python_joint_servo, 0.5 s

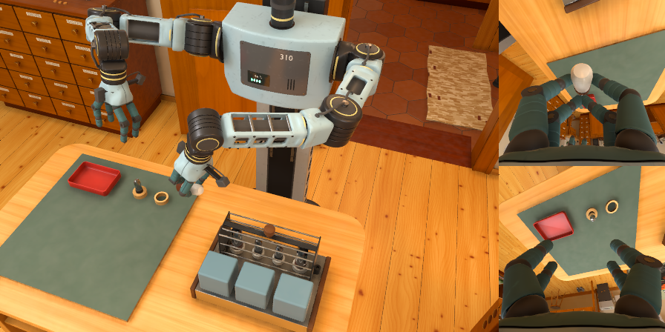R joints 113 78 -90 120 95 -102 -28, 419 -331 242, 20 -7 -98, 34 94 0, 80, tips 19 -48 131, 19 48 131, -19 48 131, -19 -48 131. L joints 93 0 -77 58 -79 89 40, 509 -96 204, -11 -33 -94, 95 -31 0, 19, tips 20 17 130, 19 -17 130, -19 -4 130, -19 4 130. Torso joints 700. Base. Camera 1112 264 976, -66 -22 -72, -32 95 0
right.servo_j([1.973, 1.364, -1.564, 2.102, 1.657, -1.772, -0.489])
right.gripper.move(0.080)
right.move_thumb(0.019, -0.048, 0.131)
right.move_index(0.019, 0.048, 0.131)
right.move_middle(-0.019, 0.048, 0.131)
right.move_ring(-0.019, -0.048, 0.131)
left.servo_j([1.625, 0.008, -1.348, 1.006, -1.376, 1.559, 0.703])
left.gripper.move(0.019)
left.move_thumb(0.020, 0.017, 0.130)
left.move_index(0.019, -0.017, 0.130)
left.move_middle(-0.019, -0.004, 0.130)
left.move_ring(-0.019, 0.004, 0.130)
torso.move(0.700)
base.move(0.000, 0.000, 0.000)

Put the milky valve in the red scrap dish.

right.servo_j([1.974, 1.363, -1.563, 2.103, 1.658, -1.773, -0.486])
right.gripper.move(0.079)
right.move_thumb(0.018, -0.048, 0.131)
left.servo_j([1.625, 0.012, -1.347, 1.012, -1.376, 1.560, 0.705])
left.gripper.move(0.004)
left.move_thumb(0.018, -0.019, 0.106)
left.move_index(0.020, 0.030, 0.090)
left.move_middle(-0.019, 0.039, 0.083)
left.move_ring(-0.019, -0.039, 0.082)
base.move(-0.012, -0.123, -0.099)
